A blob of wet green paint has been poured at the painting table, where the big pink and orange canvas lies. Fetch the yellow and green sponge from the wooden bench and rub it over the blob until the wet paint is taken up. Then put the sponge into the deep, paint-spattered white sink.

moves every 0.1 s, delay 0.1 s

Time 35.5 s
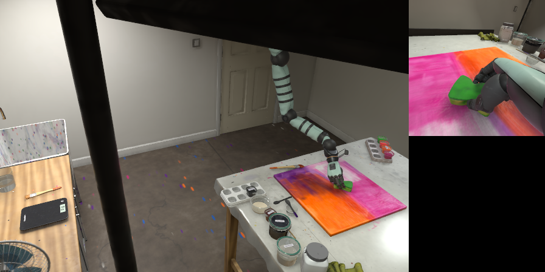C531 R697797608543587475461493408033t515518624i522565626m505566626r488541561l473538555e634739707

R487501502m500495499l500501499
R490501497t500509499i500495499m500496499r500500501
R498501492t500508499l500500501
R505500492i500496499r500500502l500499502
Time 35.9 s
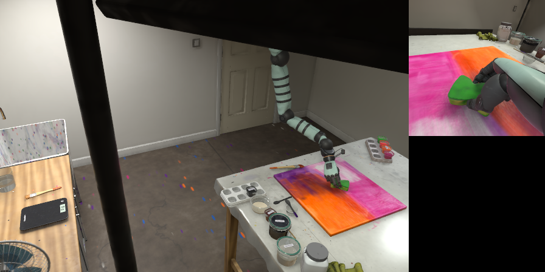C531 R692797608543587476461493408033t515517625i522565626m505566626r488541559l473539554e631740709

R507495499t500508499m500497499r500499502l500499503
R504491510r500499503
R502492523t501508500l500500502
R503495531i500496499r500500502
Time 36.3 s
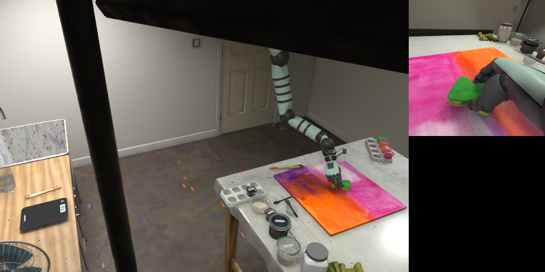C531 R694795609543587476461493408035t514516625i522565626m505567626r489540562l473538556e632740709

R504499536
R504501537t501509499
R503505530r500500501l500500501
R502507520
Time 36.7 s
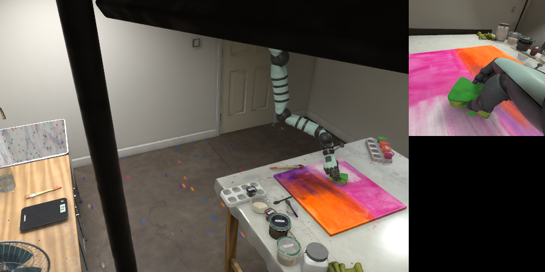C531 R696794624543587476461493408037t514514625i522566626m505567626r489540564l473538558e627742717

R502507510
R502506505
R506504501t501511499i500495498m500495498
R511502501t501512499i499494498m500494498r500500498l500500498
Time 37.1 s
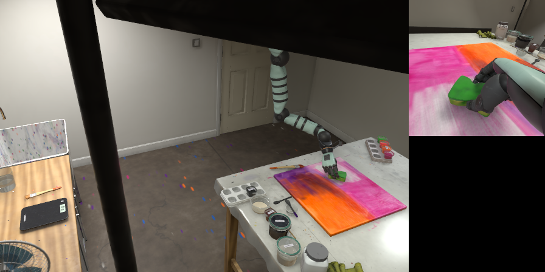C531 R697796630543587475461493408037t515515625i522566626m505567626r489540565l473538558e626742719

R509501504t501513498i499493498r500500497
R502501508t501515498i499493499m500493498l500500498
R493501509r500500497l500500498
R488501507t501512498r500500497l500500498
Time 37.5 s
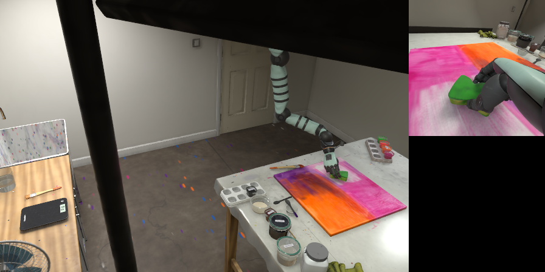C531 R699797631543587475461493408033t515517625i522565626m505566626r489540562l473538556e627742719

R487502502t500510499i500494499m500495499l500500498
R490501497t500508499i500495499r500501499l500501499
R498501492i500496499m500496499r500501501
R504500490t500507499m500497498r500500502l500500501
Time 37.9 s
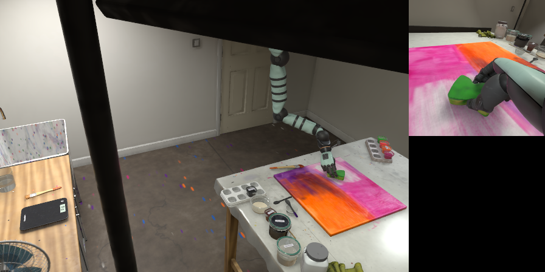C531 R695797633543587476461493408033t515517625i522565626m505565626r489541559l473538554e623743721

R499494493m500497499r500500502l500499502
R486490497m500497499r500499502l500499502
R472492498t501508500i500496499r500500502l500500502
R464497497r500500502l500500502
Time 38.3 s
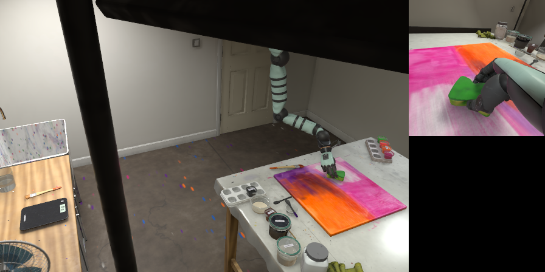C531 R693795630543587476461494408035t514516625i522565626m505567627r489541562l473538556e623743720

R467503498r500500502
R476506499
R487507499
R496506499t500509499l500500501
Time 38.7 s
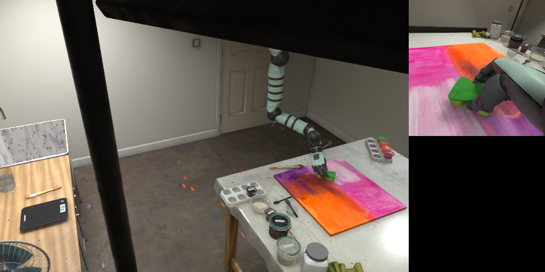C531 R679795629543587476462494408037t515514625i522566626m505567627r489540564l473538558e614743726

R505504500
R510503501r500500501
R508502504
R503501508t501510499
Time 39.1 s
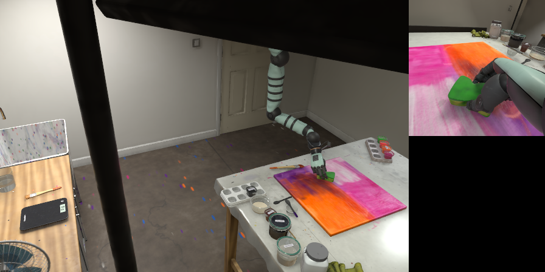C531 R680797629543587475461493408036t514515625i522566626m505567626r489540565l473538559e614743725

R494501509t501511499i500494498m500495498r500500499l500500499
R488501508t501510499r500500498
R487502503i500495499
R490501498t501511499l500500499
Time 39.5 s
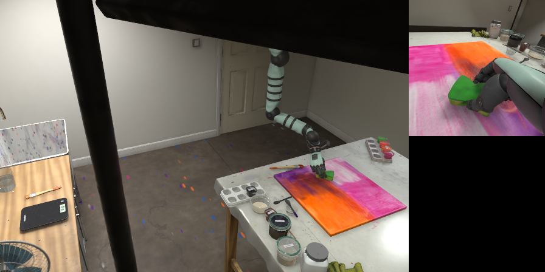C531 R678797632543587476461493408036t514515625i522565626m505566626r489541564l473538558e611743727

R494501497t501513498i499494498m500494498r500500498l500500498
Rr500500497l500500498
Ri500494499l500500498
Rr500501498l500501498
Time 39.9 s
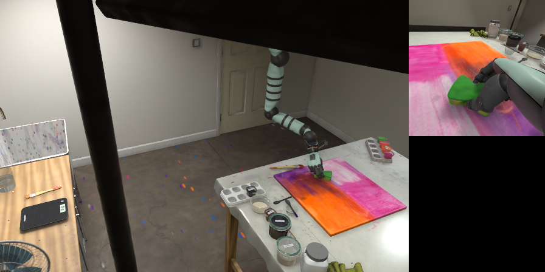C531 R676797631543587476461493408033t515516625i522565625m505565626r489541562l473538556e610743728

R500500499t500513499i499494499
R504500495t500512499r500501498l500501498
R508499492t500510499i500495499m500496499r500500499l500500499
R507489493t501509499r500500501l500500501
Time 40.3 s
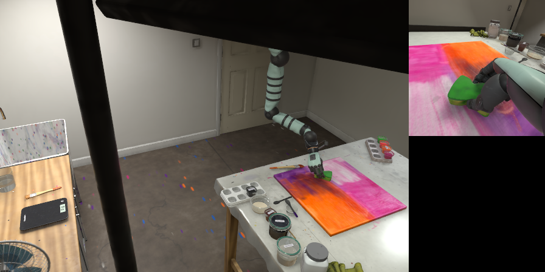C531 R676797630543587476461493408032t515517625i522564626m505565626r488542559l473539554e611743728

R502478496t501508499i500496499m500497499r500499502l500499502
R497467494499498500500t501507499r500499503l500499502
R493460490499496499500i500496499l500499502
R489458482500495499500r500500502
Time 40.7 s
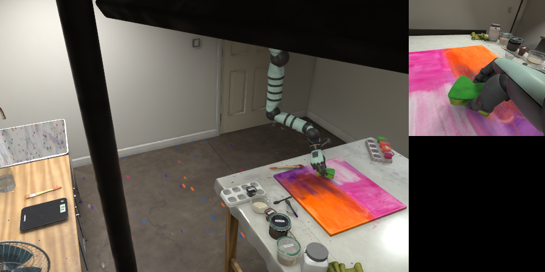C531 R677788628543587476462493408035t515516625i522565626m505566626r489541561l473538555e613743727

R485460474500494499500m500496499r500500502l500500502
R482464467499494498500
R479470466499495499500
R480474468499496499500r500500501
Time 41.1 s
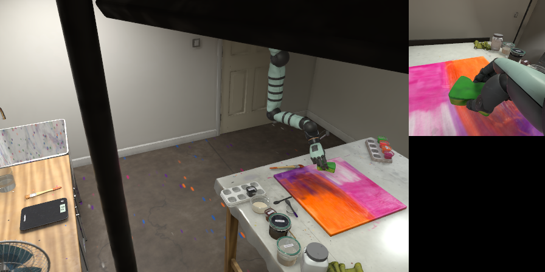C531 R671770617547586479470493405036t515515625i522565626m505567627r489541564l473538557e614743724

R482478472500496499500t500508500l500500501
R486483479
R490487485t501509499
R495494493t501511499m500495498l500500499
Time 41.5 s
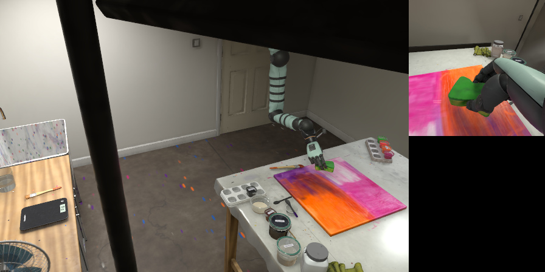C531 R663760604549585481475493403037t514514625i522565626m505567627r489541564l473538558e616743716

R499498497t501510499r500500499
R501500500
Rm500496499
Rt501509499r500500501l500500501
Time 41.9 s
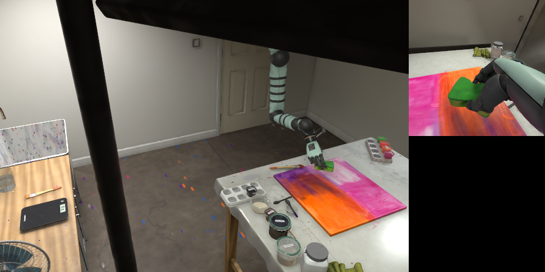C531 R662759602549585482475493403036t514514625i522565626m505567626r489541564l473538557e617743714

B500497497
B501492492
Rt501510499m500495498 B501486486
Rt501511499i500495499r500500499l500500499 B502481479
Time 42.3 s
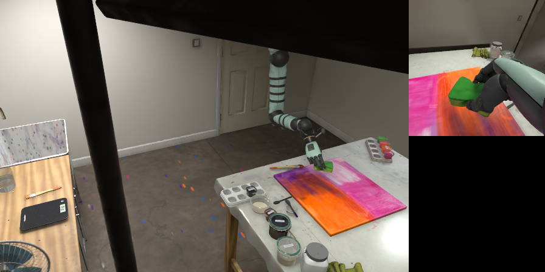C531 R659759601549585481474493404037t514514625i522565626m505567627r489541565l473538558e615743713

Rt501512499m500494498r500500498l500500498 B502475474
B502470469
Rr500500498 B502465463
Rt501510499m500495498l500500499 B503461458
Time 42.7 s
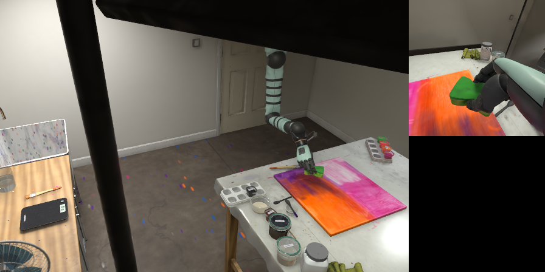C531 R639759588547585476465493406035t515516625i522565626m505567626r489541563l473538556e604743702

Rt501509499 B503456453
Ri500496499m500496499r500500501l500500501 B503452449
Rt500508499 B503447445
Rr500500502 B502443441
